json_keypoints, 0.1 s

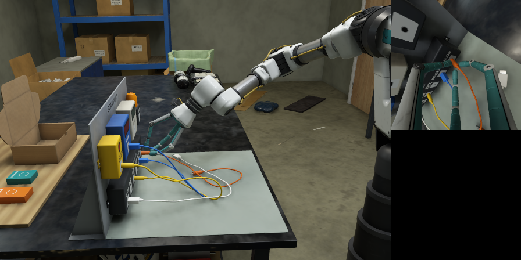R 712 -224 58, 69 14 -71, -69 -14 -71, 20, tips 0 -18 199, 12 9 200, -15 7 199. Camera 453 831 541, 9 -93 -36, -100 -9 -2
{"arm": {"points": [628.4, -240.6, 142.6, 725.5, -220.6, 72.1, 697.8, -226.4, 43.7], "thumb": [0.0, -17.6, 199.4], "index": [12.3, 9.2, 199.8], "middle": [-15.0, 6.6, 198.8]}}

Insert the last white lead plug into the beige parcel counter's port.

{"arm": {"points": [628.8, -240.2, 142.8, 724.9, -220.4, 71.3, 699.2, -225.8, 45.0], "thumb": [0.0, -17.7, 199.1], "index": [11.2, 7.0, 199.8], "middle": [-12.3, 6.5, 199.6]}}
